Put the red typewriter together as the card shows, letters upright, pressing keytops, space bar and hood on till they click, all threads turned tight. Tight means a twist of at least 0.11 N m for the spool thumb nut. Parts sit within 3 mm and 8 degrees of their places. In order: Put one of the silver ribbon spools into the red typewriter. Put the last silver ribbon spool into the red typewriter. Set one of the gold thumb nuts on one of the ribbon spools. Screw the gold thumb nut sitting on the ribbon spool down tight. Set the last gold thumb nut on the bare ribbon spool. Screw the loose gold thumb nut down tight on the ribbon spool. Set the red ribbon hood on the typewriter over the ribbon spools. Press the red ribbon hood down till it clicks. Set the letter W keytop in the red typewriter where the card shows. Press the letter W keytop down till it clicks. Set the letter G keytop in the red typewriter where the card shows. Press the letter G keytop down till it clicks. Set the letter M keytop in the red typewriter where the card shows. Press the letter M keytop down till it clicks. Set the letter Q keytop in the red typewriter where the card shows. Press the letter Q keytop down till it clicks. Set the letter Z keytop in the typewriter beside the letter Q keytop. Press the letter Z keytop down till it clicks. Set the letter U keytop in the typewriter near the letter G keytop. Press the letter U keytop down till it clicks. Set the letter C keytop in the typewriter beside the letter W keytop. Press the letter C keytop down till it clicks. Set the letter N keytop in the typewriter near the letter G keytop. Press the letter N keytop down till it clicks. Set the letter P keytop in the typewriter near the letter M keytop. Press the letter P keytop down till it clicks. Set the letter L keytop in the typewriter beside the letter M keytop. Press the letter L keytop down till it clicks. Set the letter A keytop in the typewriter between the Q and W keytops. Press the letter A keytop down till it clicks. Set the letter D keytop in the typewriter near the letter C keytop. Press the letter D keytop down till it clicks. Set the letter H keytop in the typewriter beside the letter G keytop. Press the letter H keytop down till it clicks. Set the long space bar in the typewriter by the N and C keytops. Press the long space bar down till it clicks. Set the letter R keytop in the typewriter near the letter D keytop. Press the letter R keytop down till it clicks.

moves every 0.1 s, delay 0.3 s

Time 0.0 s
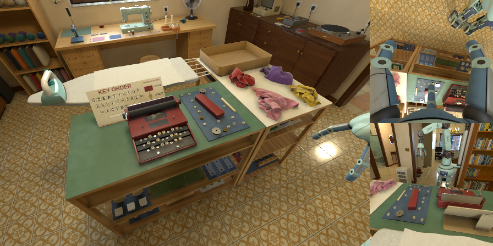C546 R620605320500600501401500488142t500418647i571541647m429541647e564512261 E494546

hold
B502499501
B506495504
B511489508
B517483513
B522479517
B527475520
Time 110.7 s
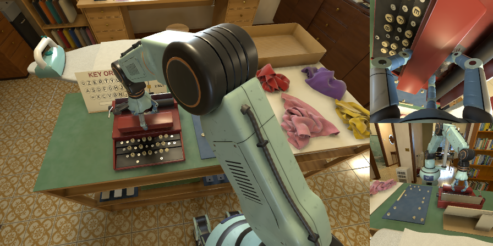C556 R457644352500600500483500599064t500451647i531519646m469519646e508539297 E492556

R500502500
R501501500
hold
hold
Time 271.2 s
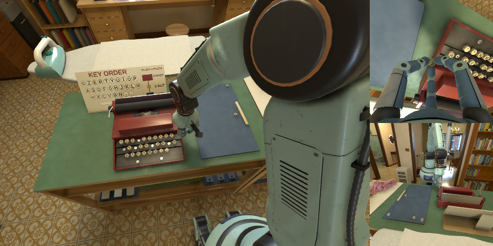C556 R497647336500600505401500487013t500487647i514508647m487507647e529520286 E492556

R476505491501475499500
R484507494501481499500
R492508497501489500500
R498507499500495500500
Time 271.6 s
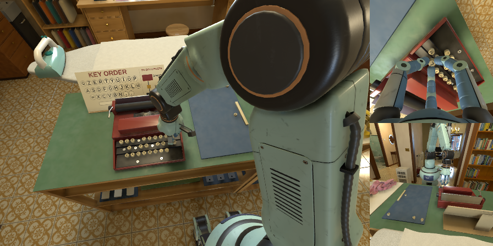C556 R484648331499600506416503446013t500487647i514508647m487507647e524521285 E492556

R501504500
hold
R500501500
hold
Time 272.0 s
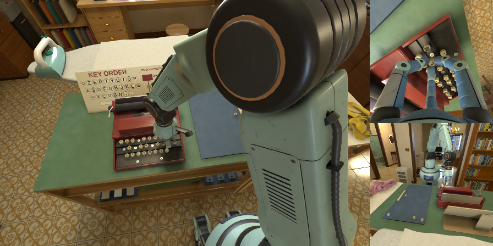C556 R482651330499600507422504437013t500487647i514508647m487507647e522522286 E492556

R500501500
R500505500
R501510501498500500500
R501511501
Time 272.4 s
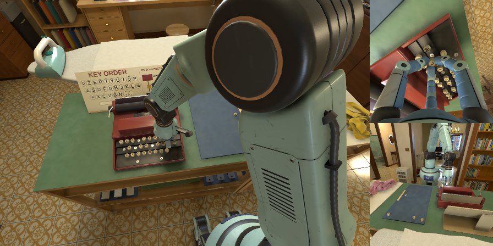C556 R482651330499600507422503437013t500487647i514508647m487507647e522523286 E492556

R500509501499500500500
R500506500499500500500
R500504500499500500500
hold
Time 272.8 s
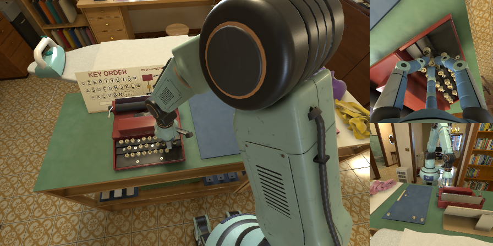C556 R482656331499600505422502437013t500487647i514508647m487507647e520525288 E492556

hold
hold
R501500500
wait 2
Rt500501499i498499499m502499499
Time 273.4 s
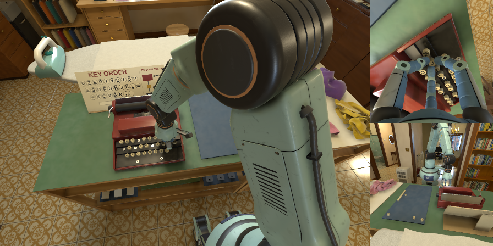C556 R482657331499600504422502437013t500487647i514508647m487507647e520526289 E492556

R501500500500501500500t500500499i499500500m501500500
Rt500499500i501501500m499500500
R501499499500500500500t500496501i503501500m497501500
R500496499t500496501i503501500m497501500
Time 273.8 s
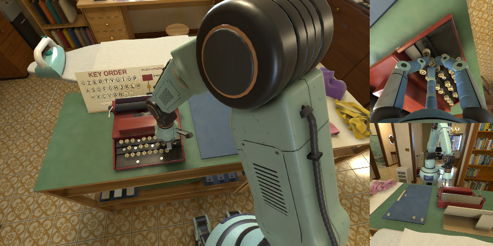C556 R483657331499600504422502437013t500487646i514508647m487508647e520526289 E492556

R500494499501500500500i502501500
R500495499t500497500i499500500m499501500
R499496499502500500500t500498500i499500500
R499498499i499499500
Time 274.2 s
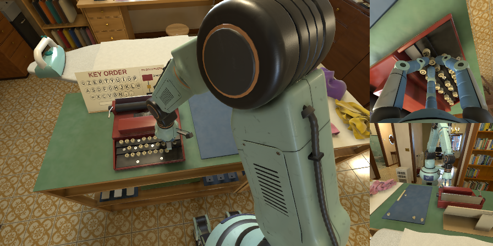C556 R483656331499600504422502438018t500485647i516509647m484509647e520525288 E492556

R499499499501500500500
hold
R500500500
hold
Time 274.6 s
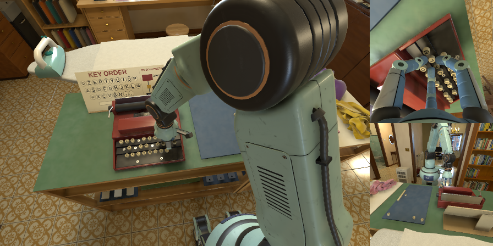C556 R482654330499600506422503438020t500482647i515509647m484509647e520524287 E492556

hold
R500500500502500500500t500506500i495497500m505497500
R500501501503500501500
R499501501503500501500t500506500i495497500m505497500
R499501502503500500500t500506499i495497499m506497499
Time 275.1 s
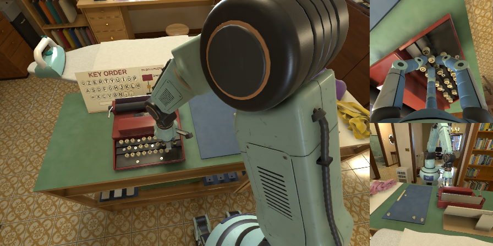C556 R482654330499600508422504438018t500483647i515508647m485509647e520524287 E492556

R500501502503499500500t500506500i495497500m506497500
R500501501503500501500t500505500i495497500m505497500
R500503500t500504500i495497500m505497500
R500506500t500504498i495497497m505497497
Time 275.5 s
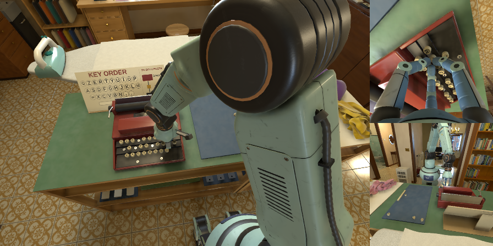C556 R482655331498599512422506437002t500492647i508505647m492505647e520523286 E492556

R500508500t500506497i494496496m507496496
R500511500m507496496
R500513500i495497498
R500514501
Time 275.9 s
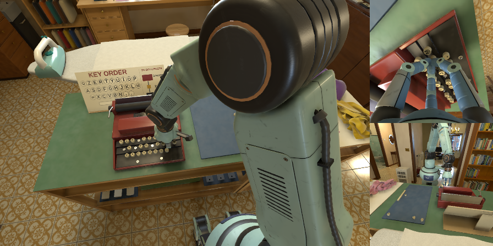C556 R482656331497599514422507438000t500493647i506503646m493504647e520524287 E492556

Rt500510496i491495497m511494494
Rt500514493i486493493m516492490
hold
hold
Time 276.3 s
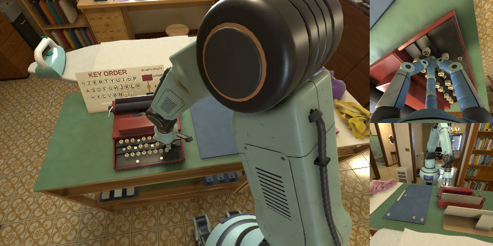C556 R481656331497599514422507438000t500493647i505502645m493503647e519524288 E492556

R501508501t500511494i489494494m514493491
R501501501499501499500t500501497i499499498m504498496
R503486502499510501500t500491499i509505501m493504499
R507470505499521503500t500487500i513507502m490506500
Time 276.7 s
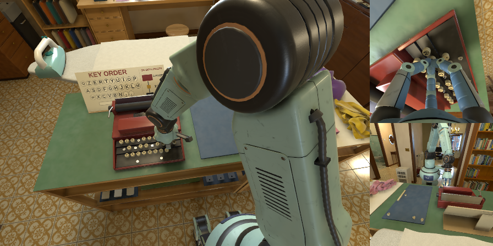C556 R482656331497599514422507438000t500493647i504503645m493503647e519524287 E492556

R520463513499531504500
R533468524499537504500
R539481538498540505500
R539494549498541505500m499501500
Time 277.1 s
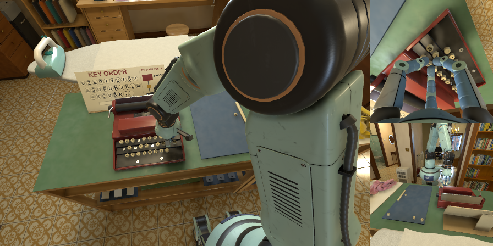C556 R486646334498599514407503463019t500482647i515509646m485508647e526519283 E492556

R533500556499541505500
R528501560499541505500
R524501562499542504500
R520501562499541504500
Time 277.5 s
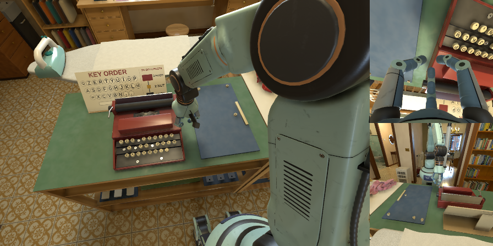C556 R502641354497599512403494524024t500480647i518510647m483510647e533521289 E492556

R517501564499541504500
R515502565500542504500
R514505564500542504500
R513510562500541504500
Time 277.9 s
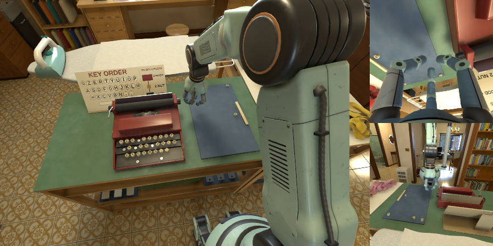C556 R511641382498599510437491577024t500480647i518510647m483510647e535533305 E492556

R511518559500539504500
R509525552500537504500
R506531537500533503500
R503534522501527502500
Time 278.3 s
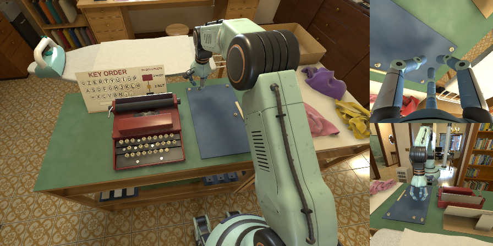C556 R517645409498600509494491599024t500480647i518510647m483510647e536557322 E492556

R501528511501518502500
R500519503501509501500
R499510500501504500500
R499503500
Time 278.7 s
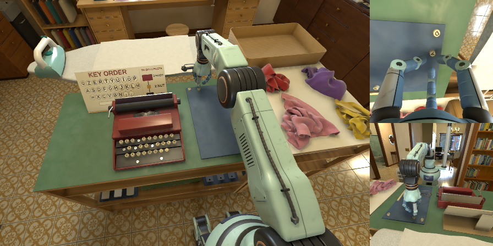C556 R519658420498600509535492593024t500480647i518510647m483510647e536581330 E492556

hold
hold
R499505501500498500500
R499510502500497500500
